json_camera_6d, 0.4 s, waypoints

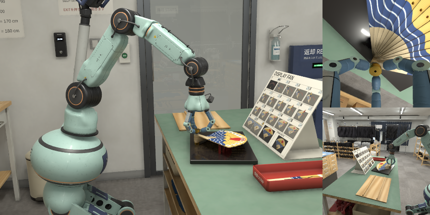R 139 95 1305, 4 97 22, 26 21 -94, 30, tips 0 -23 132, 20 11 133, -20 11 132. Base. Camera 452, -3 -97 -22
{"arm": {"position": [0.139, 0.095, 1.305], "rotation": [0.966, -0.092, 0.243, 0.257, 0.206, -0.944], "gripper": 0.030, "thumb": [0.000, -0.023, 0.132], "index": [0.020, 0.011, 0.133], "middle": [-0.020, 0.011, 0.132]}, "base": [0.000, 0.000, 0.000]}

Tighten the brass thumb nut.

{"arm": {"position": [0.140, 0.095, 1.306], "rotation": [0.400, -0.217, 0.890, 0.916, 0.054, -0.398], "gripper": 0.029, "thumb": [0.000, -0.023, 0.132], "index": [0.020, 0.011, 0.132], "middle": [-0.020, 0.011, 0.132]}, "base": [0.000, 0.000, 0.000]}
